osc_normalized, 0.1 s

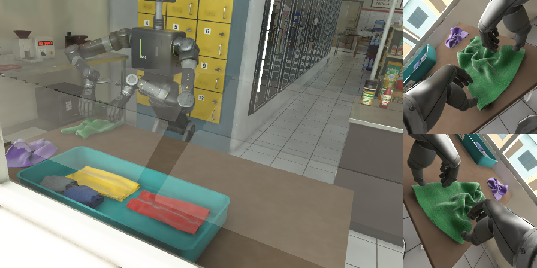R 420 -127 845, 2 2 -100, 84 53 3, 39, tips 15 20 124, 21 74 125, 4 74 125, -13 74 122, -28 76 109. L 389 16 844, 2 -1 -100, -99 15 -2, 39, tips 15 -20 124, 21 -74 126, 4 -74 125, -13 -74 122, -27 -77 109. Base. Camera 1634 1128 1463, -83 -40 -38, -46 88 9

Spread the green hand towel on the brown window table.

[-0.004, -0.001, -0.013, 0.000, 0.000, 0.000, 0.18, 0.000, 0.000, 0.000, 0.000, 0.000, 0.000, 0.000, 0.000, 0.000, 0.000, 0.000, 0.000, 0.000, 0.000, 0.000, -0.002, -0.002, -0.013, 0.000, 0.000, 0.000, 0.19, 0.000, 0.000, 0.000, 0.000, 0.000, 0.000, 0.000, 0.000, 0.000, 0.000, 0.000, 0.000, 0.000, 0.000, 0.000, 0.000, 0.000, 0.000]
